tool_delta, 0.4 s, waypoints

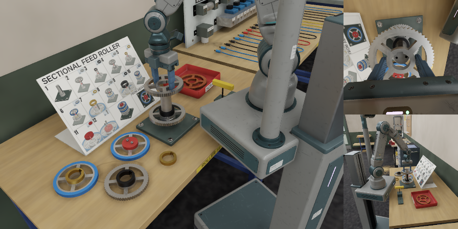R -63 493 860, 1 100 0, 77 -1 -64, 61. Base. Camera 682, -4 59 80, 100 7 0

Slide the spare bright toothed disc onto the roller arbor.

R501502538500500500490 B500500500
